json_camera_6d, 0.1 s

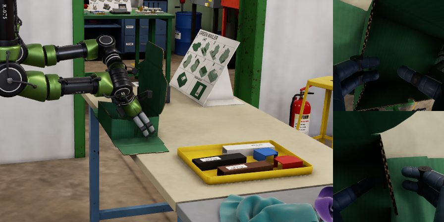R -63 72 1863, 48 79 39, 33 25 -91, 38, tips 0 -28 131, 12 28 133, -12 28 133. L -161 -26 2027, 17 99 -2, 45 -9 -89, 26, tips 0 22 129, 12 -21 131, -12 -21 131. Base. Camera 1384, 3 -96 -26
{"right": {"position": [-0.063, 0.072, 1.863], "rotation": [0.812, -0.565, 0.143, 0.332, 0.248, -0.910], "gripper": 0.038, "thumb": [0.000, -0.028, 0.131], "index": [0.012, 0.028, 0.133], "middle": [-0.012, 0.028, 0.133]}, "left": {"position": [-0.161, -0.026, 2.027], "rotation": [0.876, -0.142, 0.461, 0.452, -0.092, -0.887], "gripper": 0.026, "thumb": [0.000, 0.022, 0.129], "index": [0.012, -0.021, 0.131], "middle": [-0.012, -0.021, 0.131]}, "base": [0.000, 0.000, 0.000]}

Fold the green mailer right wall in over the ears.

{"right": {"position": [-0.063, 0.072, 1.864], "rotation": [0.812, -0.565, 0.143, 0.332, 0.248, -0.910], "gripper": 0.086, "thumb": [0.000, -0.054, 0.145], "index": [0.012, 0.055, 0.146], "middle": [-0.012, 0.054, 0.146]}, "left": {"position": [-0.167, -0.013, 2.028], "rotation": [0.874, -0.136, 0.466, 0.454, -0.114, -0.884], "gripper": 0.037, "thumb": [0.000, 0.022, 0.129], "index": [0.012, -0.023, 0.132], "middle": [-0.012, -0.040, 0.139]}, "base": [0.000, 0.000, 0.000]}
